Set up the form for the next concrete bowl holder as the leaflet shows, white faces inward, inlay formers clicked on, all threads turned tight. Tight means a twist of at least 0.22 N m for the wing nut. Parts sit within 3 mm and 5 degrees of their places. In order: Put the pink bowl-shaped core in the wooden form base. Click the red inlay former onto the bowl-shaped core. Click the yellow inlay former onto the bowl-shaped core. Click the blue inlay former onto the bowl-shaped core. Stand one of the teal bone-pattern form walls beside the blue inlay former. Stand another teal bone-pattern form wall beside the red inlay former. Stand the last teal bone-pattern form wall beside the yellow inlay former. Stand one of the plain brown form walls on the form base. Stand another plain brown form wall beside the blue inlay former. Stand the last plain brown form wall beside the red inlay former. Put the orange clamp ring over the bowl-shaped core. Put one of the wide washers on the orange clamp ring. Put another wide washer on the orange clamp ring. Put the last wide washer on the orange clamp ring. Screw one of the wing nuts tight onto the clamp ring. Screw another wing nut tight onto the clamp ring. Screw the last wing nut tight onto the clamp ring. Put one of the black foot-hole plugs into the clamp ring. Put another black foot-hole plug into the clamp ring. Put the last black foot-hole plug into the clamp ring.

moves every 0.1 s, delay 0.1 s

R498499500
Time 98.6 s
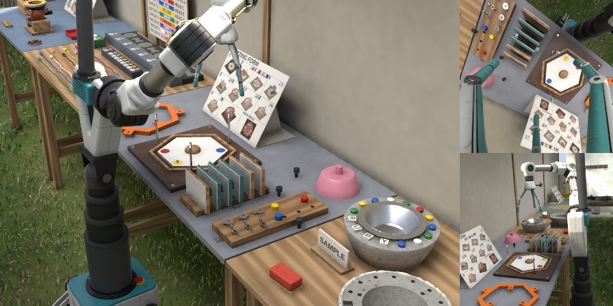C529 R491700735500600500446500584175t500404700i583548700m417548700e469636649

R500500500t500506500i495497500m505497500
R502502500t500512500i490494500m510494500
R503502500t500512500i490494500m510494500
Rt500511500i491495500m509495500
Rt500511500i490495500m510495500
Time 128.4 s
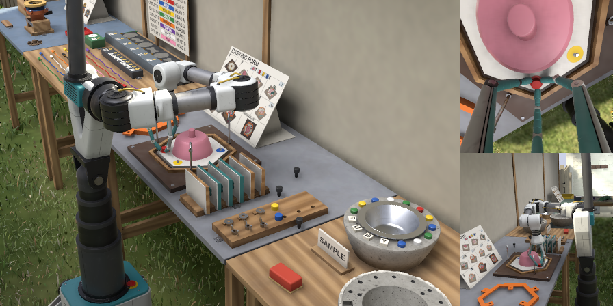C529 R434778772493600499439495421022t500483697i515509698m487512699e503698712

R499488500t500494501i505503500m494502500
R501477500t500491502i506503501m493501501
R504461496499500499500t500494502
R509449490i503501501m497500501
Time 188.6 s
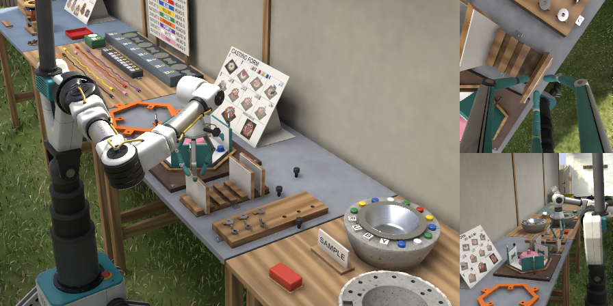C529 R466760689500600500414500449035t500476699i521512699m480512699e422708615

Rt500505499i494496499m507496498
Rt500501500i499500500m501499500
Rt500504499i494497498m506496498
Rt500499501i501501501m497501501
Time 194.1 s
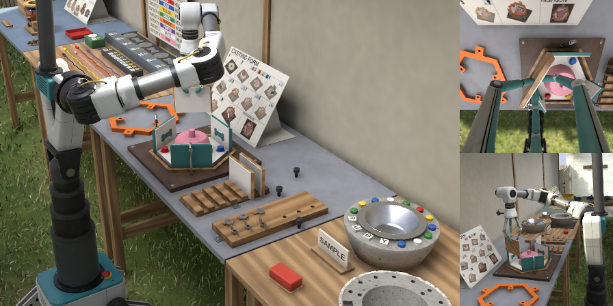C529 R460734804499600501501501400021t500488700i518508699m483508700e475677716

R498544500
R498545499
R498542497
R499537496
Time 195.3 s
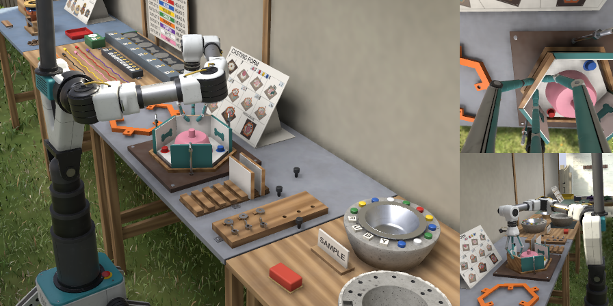C529 R460762802498600503501503400021t500488700i518508699m483508700e478691714

Rt500506498i500501500m500501500
R499499500t500499500i500500501m500500501
Ri501500500m499500500
Rt500498500i502499500m498499500
Rt500498500i503500499m497500499
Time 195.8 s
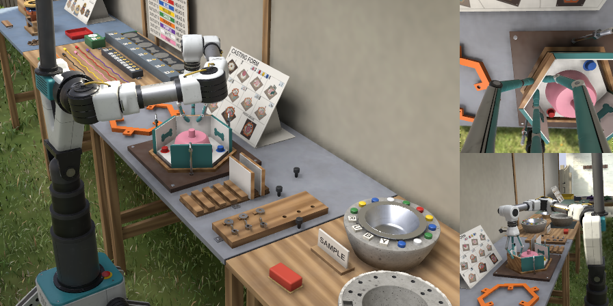C529 R460762802498600503501503400023t500487700i518510700m482510700e478691714

R498497499t500497500i503501500m497501500
R498489499t500488500i507504500m493504500
R500480497t500487500i508506500m493505500e499489496
R506472488500501500500i505504500m496504500
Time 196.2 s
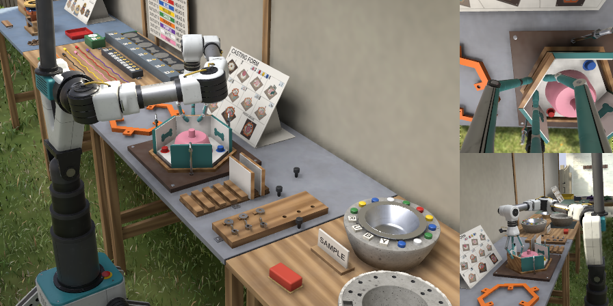C529 R460761802498600503501503400032t500481700i522511699m478511700e478691713

R514469476500503500500i500501500m500501500
R522476461500507500500i497499500
R528484451499512500500
R532492445499517501500i499500500
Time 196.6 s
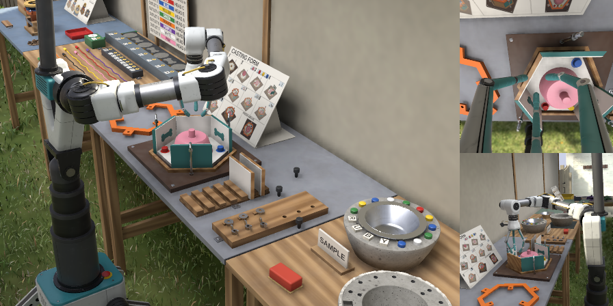C529 R464752796498600503498503400045t500472700i526514699m475514700e478687706

R533495443499521501500
R534496442498524500500
R534497442498525500500e490503444
R533498442498525500500e487501445
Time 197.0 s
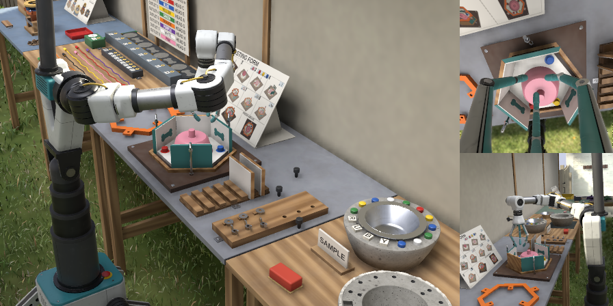C529 R475751777498600503476502403044t500472700i524514699m475514700e477688687

R533499442498525500500e486504449
R533499442498525499500e484506450
R534500443499525499500e483508453
R534500443499525499500e482509456
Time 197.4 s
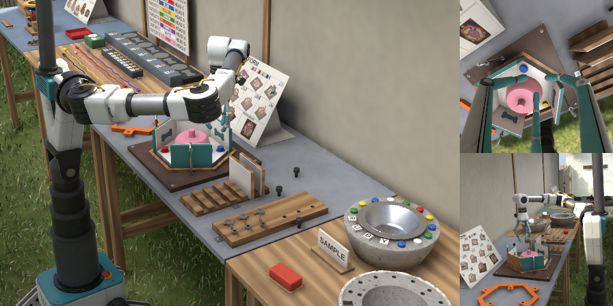C529 R486750758499600501450500414044t500472700i524514699m475514700e472689670

R533500442499525499500e482508459
R533501442499525499500e481508462
R534502443499524499500e481508465
R533503443499520500500e482508469
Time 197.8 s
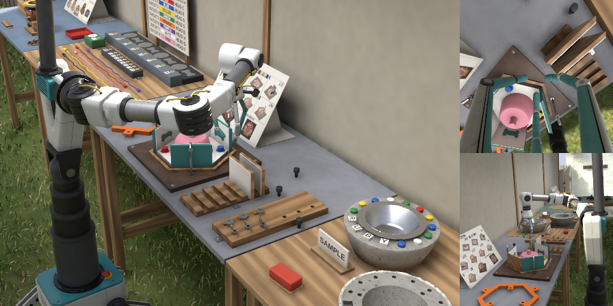C529 R498751739500600501427500431044t500472700i524514699m475514700e466691656

R532505445499516500500e483508473
R526507454499510500500
R518508466499506499500
R510506481
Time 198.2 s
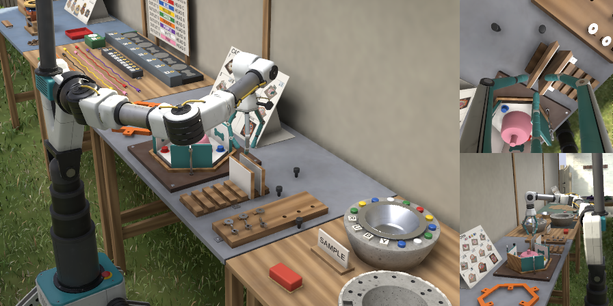C529 R509753721499600501415500447044t500472700i524514699m475514700e461694647

hold
hold
hold
hold
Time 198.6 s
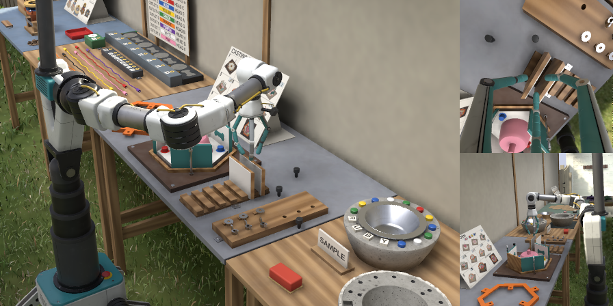C529 R511755716500600500414500449044t500472700i524514699m475514700e459695645

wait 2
R499508500t500505500i496498501m505497500
R499517499i496498501
R499525499t500505500i496498500m506497500
R499526500t500503499i496498498m504498498
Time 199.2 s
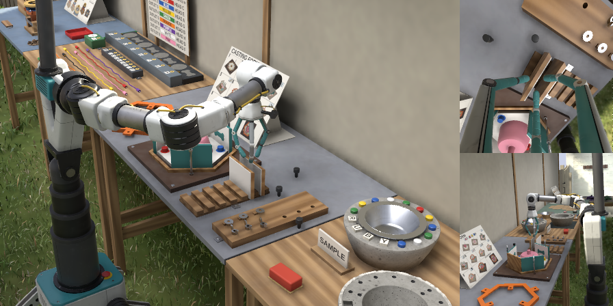C529 R512759715500600500414500449034t500477700i521512700m480511700e459696644

R498519500t500509497i488493496m512494496
Rt500502499i497498499m503498499
R498503500t500506499i493496498m507496498
Rt500497502i505503502m494503502
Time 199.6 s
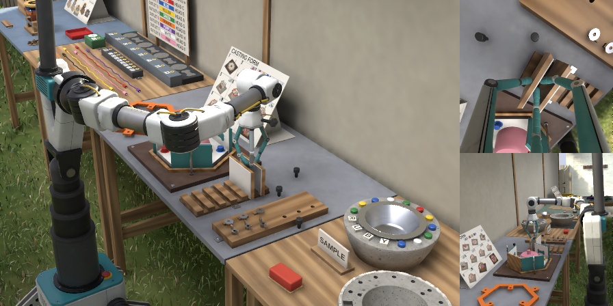C529 R512764715500600500414500449020t500482698i514508698m487507698e459697644

hold
hold
Rt500509499i501501501m499501501
hold
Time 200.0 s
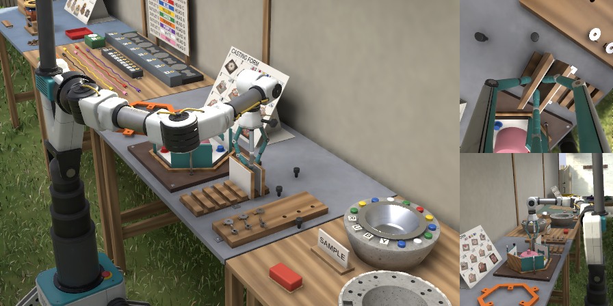C529 R512764715500600500414500449027t500480699i517510699m483510699e459697644

Rt500510498
Rt500510498i500499500
Rt500510498m500498500
Ri500496499m500496499
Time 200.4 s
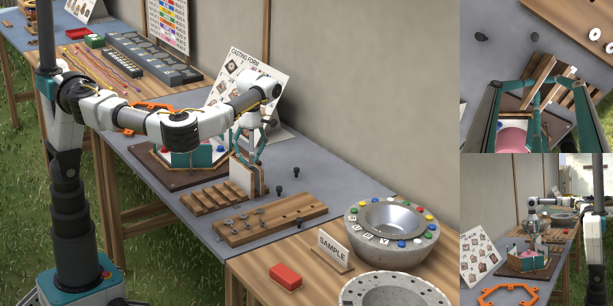C529 R512764715500600500414500449022t500491698i517513700m483513700e459697644

Ri499493499m500493499
Ri499491498m500491498
Ri499489498m500489498
Ri498488498m500488498
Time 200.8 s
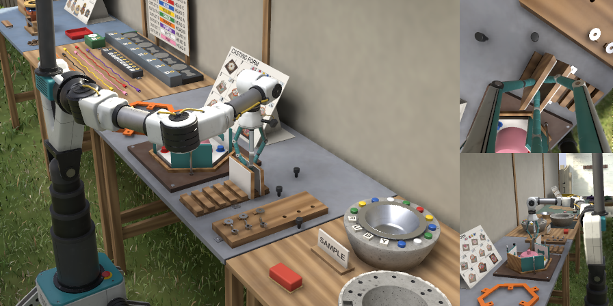C529 R512764715500600500414500449021t500491699i518511700m482511699e459697644

hold
hold
R498488501
R498476502
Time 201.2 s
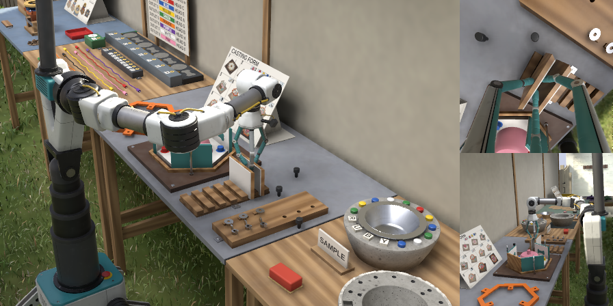C529 R512764715500600500414500449021t500488700i517508699m482508699e459697644

R496458506
R492445512
R485442523500502500500
R478445535500506500500e512480522
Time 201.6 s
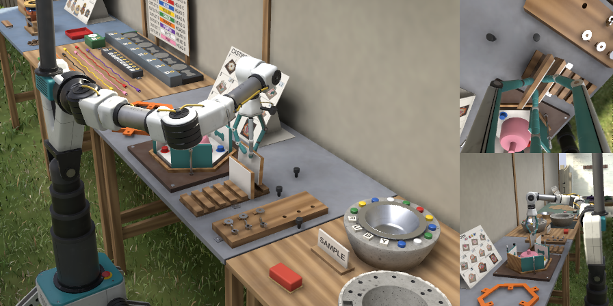C529 R511751718500600500414501449021t500488700i517508699m482507699e459695645

R472455545499520501500e515479527
R468463551499536501500e516479531
R466471554499549501500
R466476555500555500500
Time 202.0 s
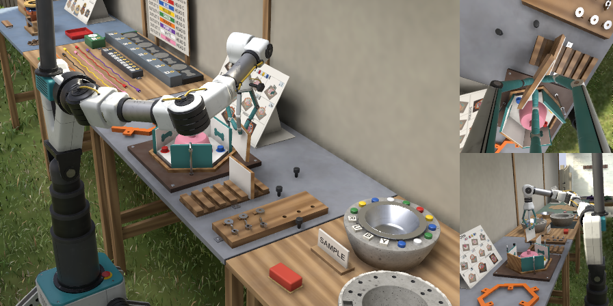C529 R502737732500600500404500472021t500488700i517508699m482507699e464688653

R466481556500557500500
R466485554500555500500
R470492547500542500500
R477498536501527500500
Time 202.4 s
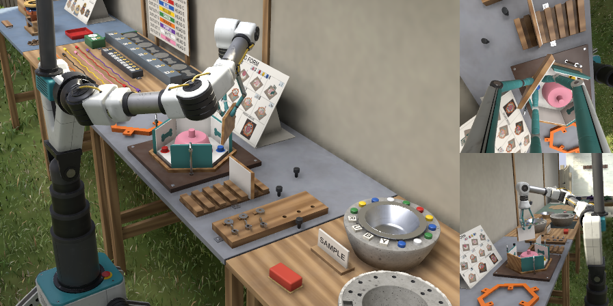C529 R491731752500600499408500538021t500488700i517508699m482507699e471682669

R486501521501514500500
Re501499503
R497499503
hold
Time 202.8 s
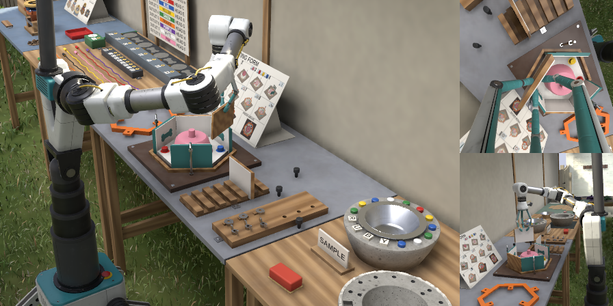C529 R488732757500600500413500549021t500488700i517508699m482507699e472681673

hold
hold
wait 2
R497504500498498497500
R497512499496498495500
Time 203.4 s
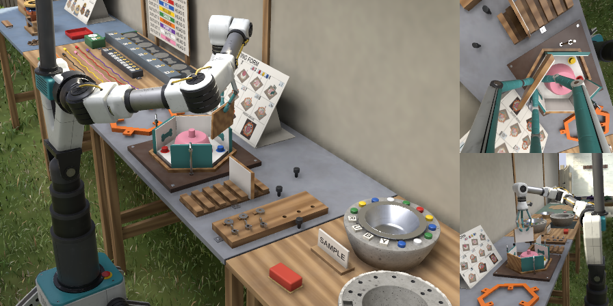C529 R488732757500600500413500549021t500488700i517508699m482507699e472680673

R496525500496498495500
R497535500
R497543501
R497545501
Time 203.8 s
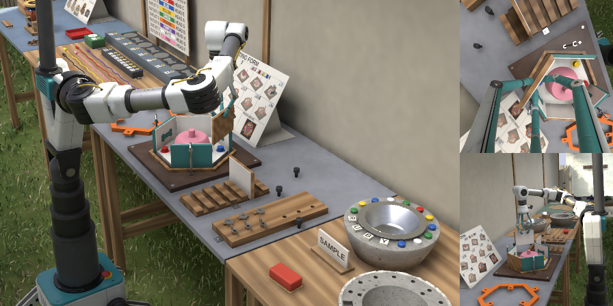C529 R487739757504600496412506547021t500488700i517508699m482507699e472682673

R495542501e502516495
R495537502e501511496
R495529502e500510496
R496523502
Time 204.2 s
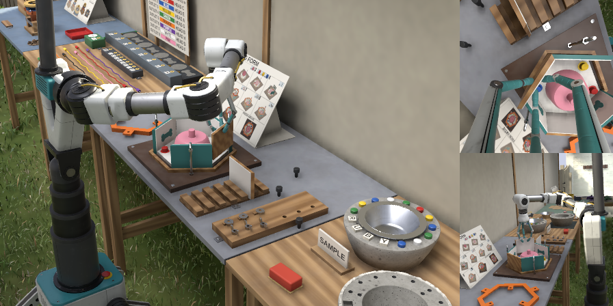C529 R486755757505600496412506547021t500488700i517508699m482507699e473688672

R497517501
R498512501
R499506500
R498502500
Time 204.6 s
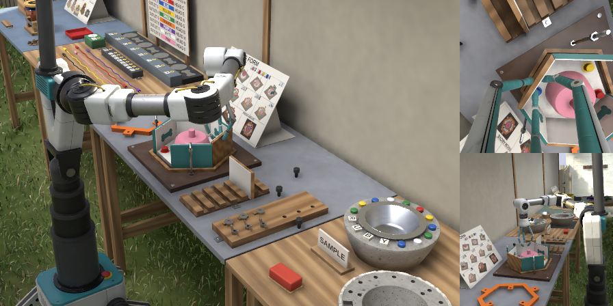C529 R486760758505600496412506547021t500488700i517508699m482507699e473690672

R498500500
hold
hold
Rt500508497i500502500m501502500
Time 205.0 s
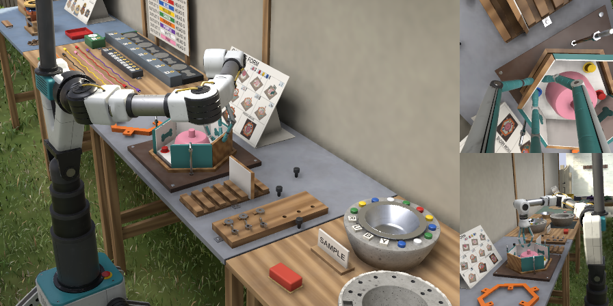C529 R486761757505600496412506547021t500488700i517508699m482507699e473690672

Rt500503499i500501500m500501500
Rt500499500i501499500m499499500
Rt500497501i501498500m498498500
R498498501t500497500i502499500m498499500
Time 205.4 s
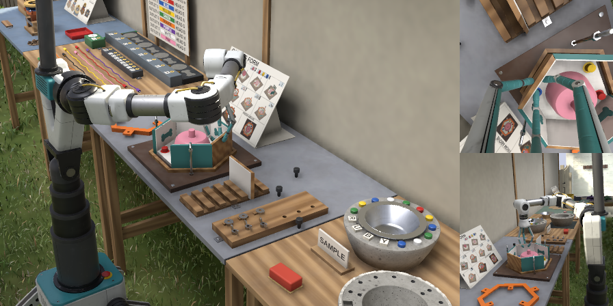C529 R486761757505600496412506547023t500487700i518510700m482509699e473690672

R498496501t500498500i503500500m497501500
R497489501t500493500i505502500m495503500
R498481499t500487500i509506500m491506500
R502472490500497500500i506505500m494505500
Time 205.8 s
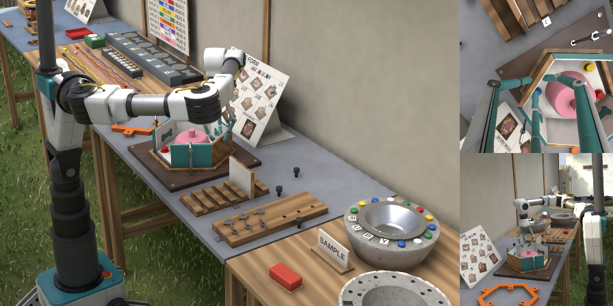C529 R486760758505600496412506547033t500480700i522511700m477511699e473690672

R506468479500493500500t500494499i503503500m498503500
R512473464500482501500i498500500m502500500
R516483451500471502500m503499500
R519492443499462503500
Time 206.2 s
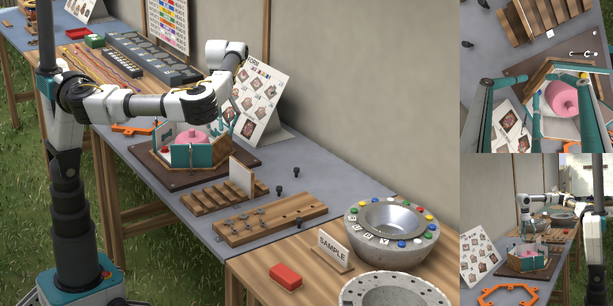C529 R488751750504600497407505537046t500472699i526515700m474514699e471688667

R521497440500457503500m501500500
R520500440500455503500
R520501440500455502500
R520503441500458502500
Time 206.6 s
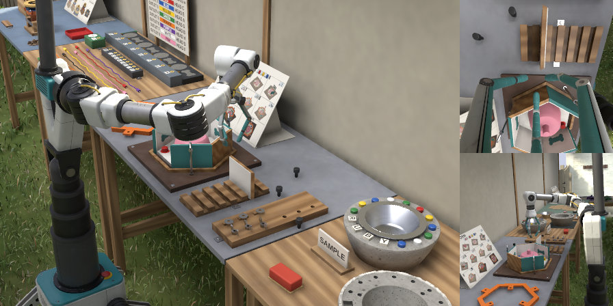C529 R495750731502600499401502490044t500472699i525514700m475514699e464692651

R519506444500462502500
R515509455500473501500
R510510468500483500500
R505507482
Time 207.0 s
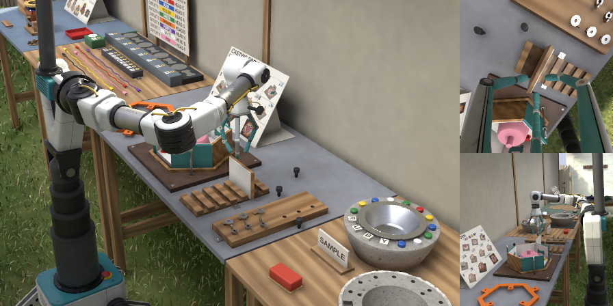C529 R501753713500600500412500453044t500472699i525514700m475514699e456696640

hold
hold
hold
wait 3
R498508501t500505500i495497500m504498500
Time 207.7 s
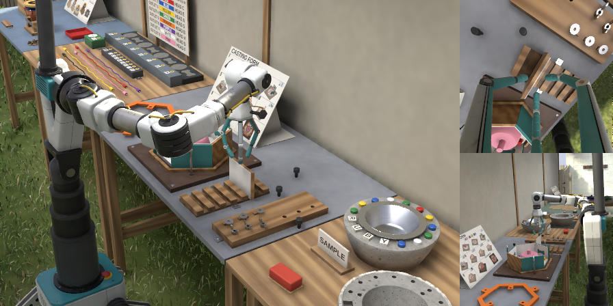C529 R502754710500600500414500449044t500472699i525514700m475514699e453697637

R498518501
R499526500t500505500i495497500m504498500
R499527500t500500501i499499500m501500500
R499519500t500506499i492495498m508496498
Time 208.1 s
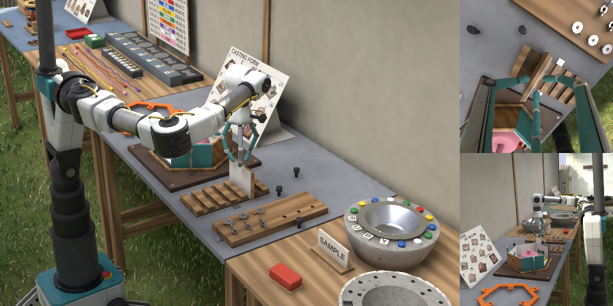C529 R502759710500600500414500449034t500477699i520511700m479512699e453698637

R498510500t500502500i499499500m502499500
Rt500505499i494497499m505497499
Rt500499501i503502501m498500501
Rm499500501
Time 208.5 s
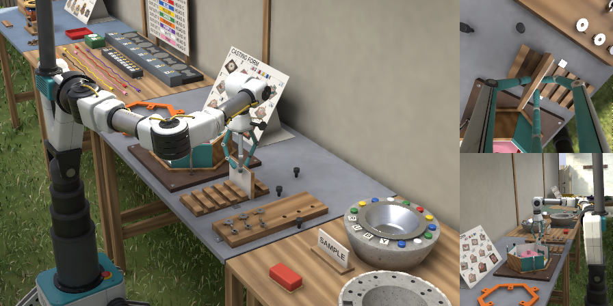C529 R502765710500600500414500449024t500481699i515508699m484510699e453699637

hold
Rt500510498i501500500
hold
Rt500510498
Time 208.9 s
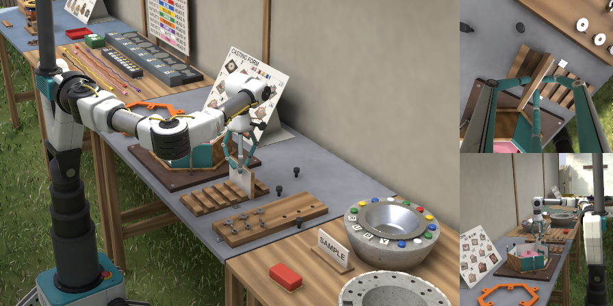C529 R502765710500600500414500449026t500482700i518510700m482510700e453699637

Rt500509499i499500500
Rt500509499i499499500
Ri498497500m501497499
Ri498494499m501494498
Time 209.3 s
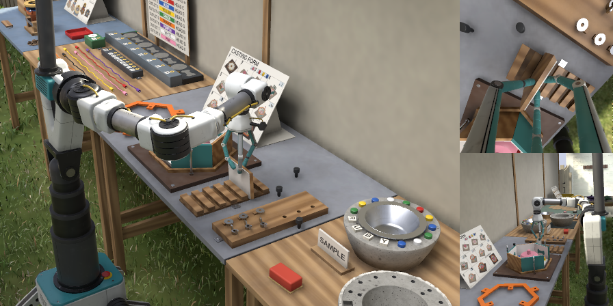C529 R502764710500600500414500449022t500491699i518513700m482513700e453699637

Ri498491499m502492498
Ri498490498m502490498
hold
hold
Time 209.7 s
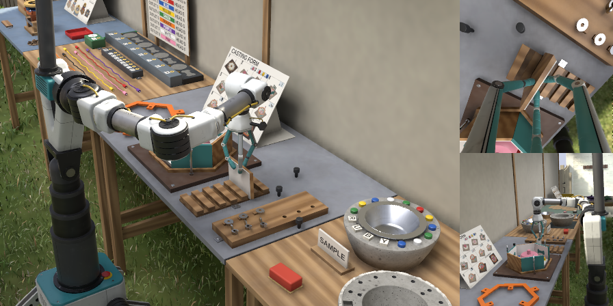C529 R502764710500600500414500449021t500490700i517510700m482510699e453699637

R498488501
R498475501500499500500
R496455503500494500500
R493441505500486500500
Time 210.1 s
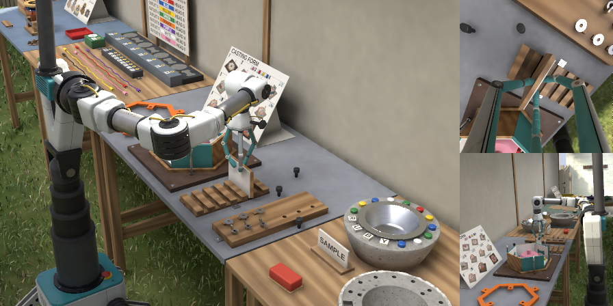C529 R502762710500600500414500449021t500489700i517509700m482509699e453699637

R486435509500471500500
R479437513500457500500
R471446518499447500500
R466455522499442500500
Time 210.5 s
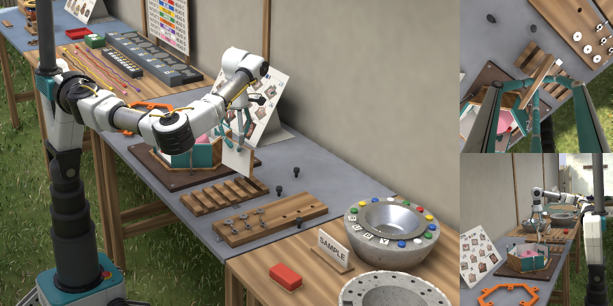C529 R499743712500600500431501428021t500489700i517509700m482509699e455695639

R461464525499440500500e505482510
R458471527500439501500e505482510
R456477528500439501500e505483510
R454483529500439501500
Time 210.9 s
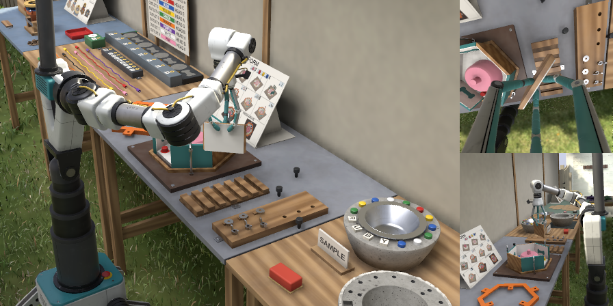C529 R488730720501600500490500400021t500489700i517509700m482509699e458690643

R453487530500439500500
R452491530500440500500
R452494531500440500500
R452496531500439501500
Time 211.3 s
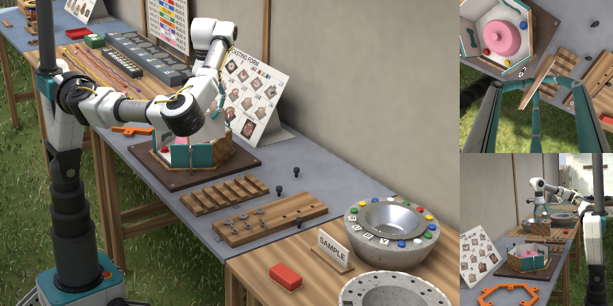C529 R473726730501600500556500417021t500489700i517509700m482509699e461686649

R452498531500439501500e512492523
R452499531500439501500
R451500531500439501500
R450502532500440501500
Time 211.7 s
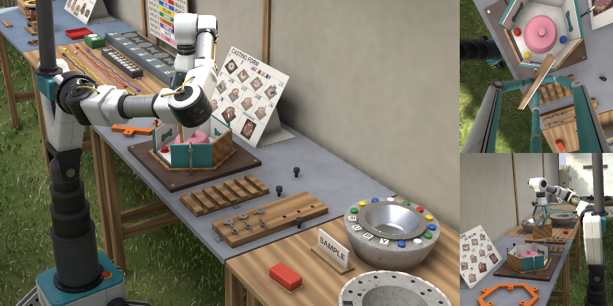C529 R456725741501600500598499481021t500489700i517509700m482509699e467682661

R447505534500445501500e516494541
R446509534500452500500e515493545
R453514529500466500500e512495537
R465517521500480501500
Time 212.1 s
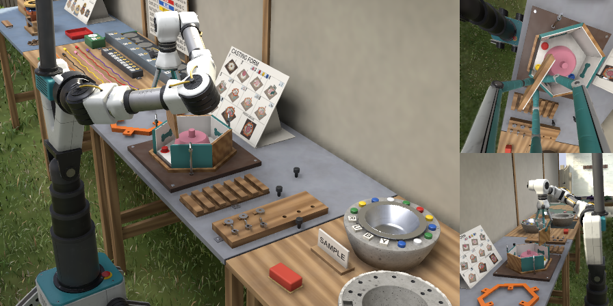C529 R442727751500600500594500535021t500489700i517509700m482509699e472680673

R480514512
hold
hold
R498499500501500500500
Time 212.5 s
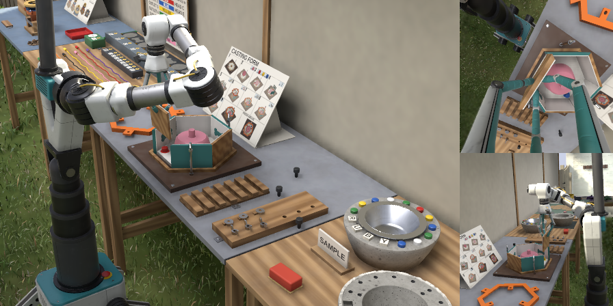C529 R433732756500600499586500551021t500489700i517509700m482509699e474679681

hold
hold
hold
R498507501498500503500
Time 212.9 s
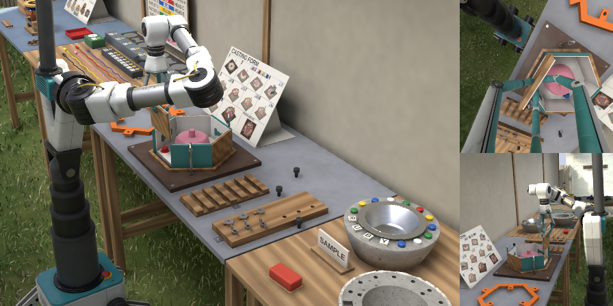C529 R433732756500600500586500551021t500489700i517509700m482509699e474680681

R498516502497500506500
R498529502
R499538501
R499544500499499501500
